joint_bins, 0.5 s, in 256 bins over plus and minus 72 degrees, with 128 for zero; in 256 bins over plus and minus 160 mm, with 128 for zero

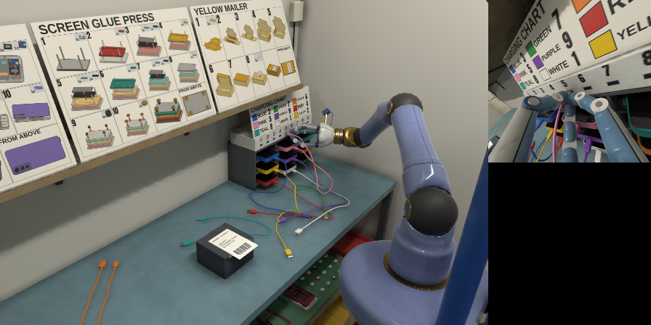R joints 54 59 9 75 92 76 17, 652 -302 178, 87 49 -2, 21 -41 -89, 0, tips 0 -10 146, 2 1 144, -9 6 146. Torso joints 460. Base. Camera -132 875 759, 59 -67 -45, -75 -66 0

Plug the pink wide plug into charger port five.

128 128 128 127 128 128 129 0 128 128 128 128 128 128 128 128 128 128 128 128 128
